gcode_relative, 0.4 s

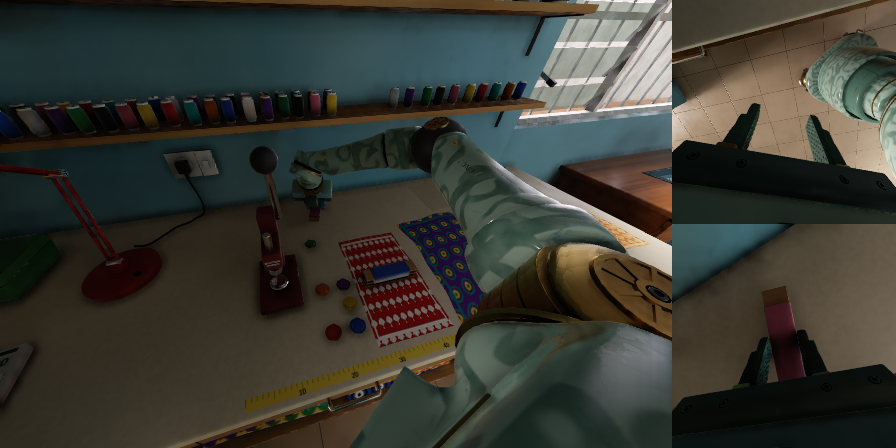R 639 -439 208, 33 -34 -88, -73 -69 0, 34. L 334 238 266, 0 0 -100, -82 -57 1, 59. Base. Head -45 40. Camera 165 -60 633, 54 -54 -64, -71 -71 0

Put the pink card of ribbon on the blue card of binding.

T1 G91 G1 X-53.1 Y-3.5 Z9.0 A0.0 B-0.4 C-14.0 S29.8
